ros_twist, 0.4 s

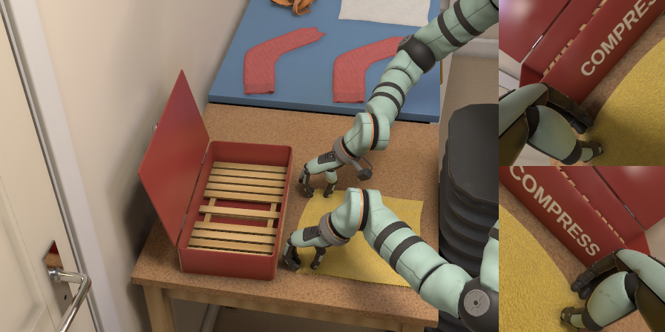R 426 13 14, 3 0 -100, 100 1 3, 20, tips 12 20 104, 18 53 106, 3 53 105. L 424 222 15, 3 0 -100, -100 -1 -3, 19, tips 12 -21 105, 18 -52 106, 3 -52 106. Base. Camera 303 1125 1039, 18 -74 -65, -98 -21 -4

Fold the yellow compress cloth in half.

right_twist: {linear: {x: 0.001, y: 0.000, z: 0.000}, angular: {x: 0.00, y: 0.00, z: 0.00}}
right_gripper: {position: 0.002}
right_thumb: {thumb_x: 0.000, thumb_y: 0.000, thumb_z: 0.000}
right_index: {index_x: 0.000, index_y: -0.020, index_z: 0.000}
right_middle: {middle_x: 0.000, middle_y: -0.014, middle_z: -0.002}
left_twist: {linear: {x: 0.001, y: 0.000, z: 0.000}, angular: {x: 0.00, y: 0.00, z: 0.00}}
left_gripper: {position: 0.008}
left_thumb: {thumb_x: 0.000, thumb_y: 0.000, thumb_z: 0.000}
left_index: {index_x: 0.000, index_y: 0.021, index_z: -0.001}
left_middle: {middle_x: 0.000, middle_y: 0.015, middle_z: -0.001}
cmd_vel: {linear: {x: 0.000, y: 0.000}, angular: {z: 0.000}}
